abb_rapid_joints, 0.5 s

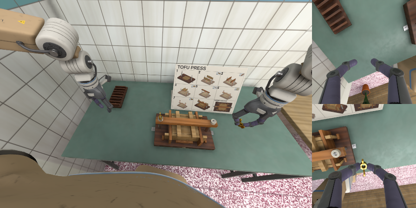R joints 116 34 -119 105 -71 16 -110, 394 -280 182, 0 -1 -100, -4 -100 1, 12, tips 0 -15 145, 0 13 146. L joints 125 48 -129 123 -68 12 -126, 331 330 176, 0 0 -100, -26 -97 0, 33, tips 0 25 146, 0 -25 146. Torso joints 533. Base. Head 14 52. Camera 93 19 596, 60 15 -79, 25 -97 0
T_ROB_R: MoveAbsJ [115.9,34.5,-119.4,104.9,-71.3,15.5,-110.3], vmax, fine, tool0;
T_ROB_R: g_MoveTo 11.5;
T_ROB_R: Set_thumb [0.0,-15.4,145.0];
T_ROB_R: Set_index [0.0,12.7,145.5];
T_ROB_L: MoveAbsJ [124.6,47.8,-128.9,122.6,-67.9,12.0,-125.6], vmax, fine, tool0;
T_ROB_L: g_MoveTo 33.1;
T_ROB_L: Set_thumb [0.0,25.1,146.0];
T_ROB_L: Set_index [0.0,-24.6,146.4];
Set_torso [533.2];
Set_base [0.0,0.0,0.0];
Set_head [14.2,51.6];

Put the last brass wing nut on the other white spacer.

T_ROB_R: MoveAbsJ [111.4,18.8,-116.6,94.2,-69.0,17.9,-111.0], vmax, fine, tool0;
T_ROB_R: g_MoveTo 0.2;
T_ROB_R: Set_thumb [0.0,-1.9,139.2];
T_ROB_R: Set_index [0.0,-7.4,135.8];
T_ROB_L: MoveAbsJ [124.6,47.8,-128.9,122.7,-67.8,11.9,-125.5], vmax, fine, tool0;
T_ROB_L: Set_index [0.0,-24.1,146.4];
Set_base [0.0,0.1,0.0];
